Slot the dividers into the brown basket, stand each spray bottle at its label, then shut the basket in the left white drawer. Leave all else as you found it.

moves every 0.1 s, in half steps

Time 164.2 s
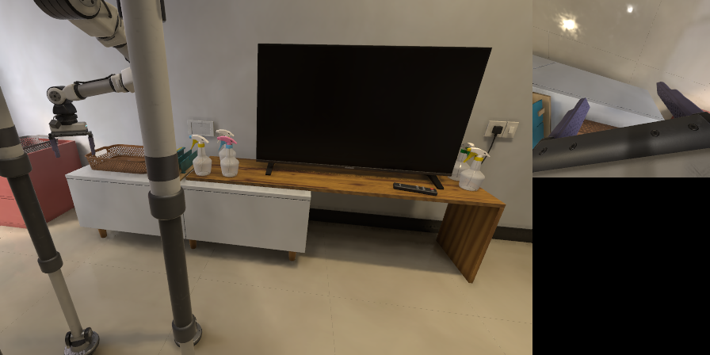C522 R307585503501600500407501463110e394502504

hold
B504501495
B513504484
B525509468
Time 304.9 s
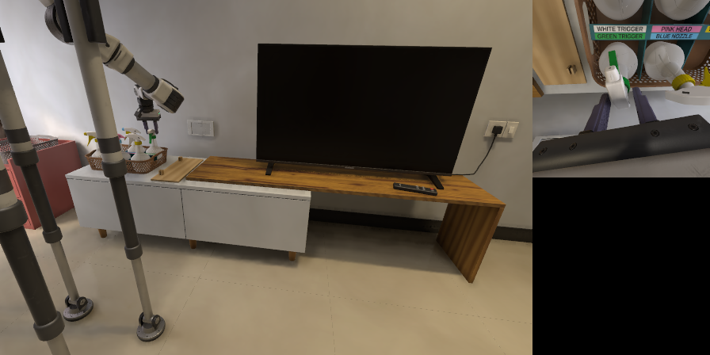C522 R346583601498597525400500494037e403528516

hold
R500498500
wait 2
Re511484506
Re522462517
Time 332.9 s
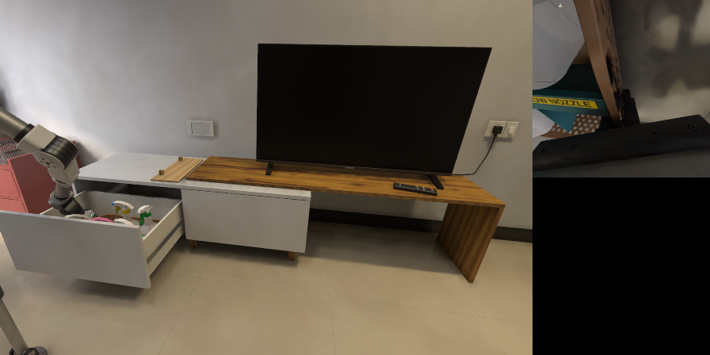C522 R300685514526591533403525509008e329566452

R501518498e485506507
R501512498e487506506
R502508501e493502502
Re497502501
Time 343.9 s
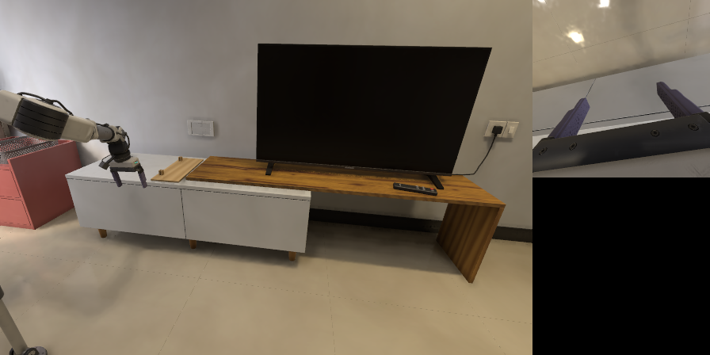C522 R355620507508599512402506519110e356532415

hold
hold
hold
hold
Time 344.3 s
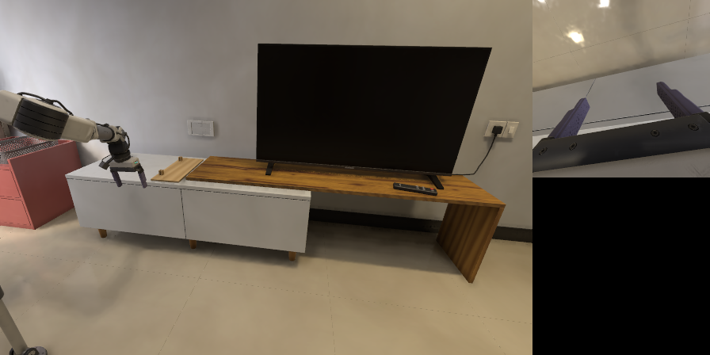C522 R355620507508599512402506519110e356532415

hold
hold
hold
hold
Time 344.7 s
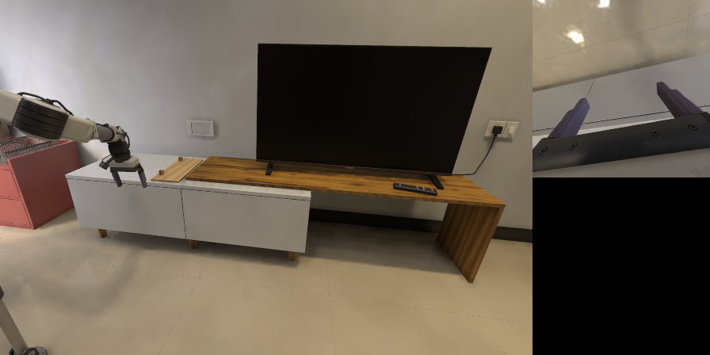C522 R355620507508599512402506519110e356532415

done
